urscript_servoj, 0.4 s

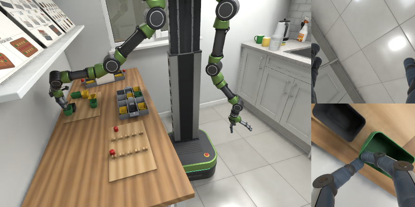R joints 81 48 44 -31 -64 -128, 135 -918 953, 0 0 -100, 60 80 0, 11, tips 0 -7 145, 12 5 144, -12 37 147. L joints 54 -14 55 0 -52 1, 196 382 551, 29 41 -87, -50 -71 -50, 126, tips 0 75 145, 12 -74 147, -12 -74 147. Torso joints 690. Base. Camera 1204 -315 1539, -85 3 -53, 10 99 -10
servoj([1.4200, 0.8314, 0.7630, -0.5326, -1.1193, -2.2343]) # right
rq_move(232) # right
set_thumb([0.000, -0.007, 0.145]) # right
set_index([0.012, 0.005, 0.144]) # right
set_middle([-0.012, 0.037, 0.147]) # right
servoj([0.9498, -0.2371, 0.9683, 0.0015, -0.9053, 0.0094]) # left
rq_move(0) # left
set_thumb([0.000, 0.075, 0.145]) # left
set_index([0.012, -0.074, 0.147]) # left
set_middle([-0.012, -0.074, 0.147]) # left
set_torso([0.690])
set_base([0.000, 0.000, 0.0000])

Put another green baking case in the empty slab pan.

servoj([1.4457, 0.5278, 1.4231, -0.4780, -1.4181, -2.4402]) # right
rq_move(255) # right
set_thumb([0.000, -0.005, 0.144]) # right
set_index([0.012, 0.002, 0.142]) # right
set_middle([-0.012, 0.038, 0.147]) # right
set_base([0.000, 0.000, 0.0001])
